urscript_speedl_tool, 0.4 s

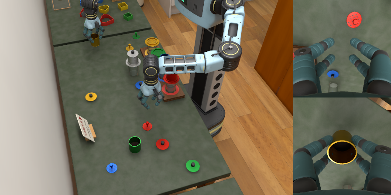R -293 1035 1385, -2 100 0, 72 1 69, 32, tips 19 -24 130, 19 24 131, -19 26 131, -19 -26 131. L 19 1013 883, 0 100 1, -91 1 -42, 27, tips 19 22 131, 19 -22 131, -19 -22 131, -19 22 131. Base. Camera 1128, 0 74 67, 100 0 0

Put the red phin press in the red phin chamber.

speedl(in_tool([-0.171, 0.130, -0.068, -0.01, 0.00, -0.05]), a=5) # right
rq_move(216) # right
set_thumb([0.000, 0.000, 0.000]) # right
set_index([0.000, 0.000, 0.000]) # right
set_middle([0.000, 0.000, 0.000]) # right
set_ring([0.000, 0.000, 0.000]) # right
speedl(in_tool([0.043, 0.060, 0.080, 0.01, 0.01, 0.05]), a=5) # left
rq_move(192) # left
set_thumb([0.000, 0.000, 0.000]) # left
set_index([0.000, 0.000, 0.000]) # left
set_middle([0.000, 0.000, 0.000]) # left
set_ring([0.000, 0.000, 0.000]) # left
set_base([0.000, 0.000, 0.000])
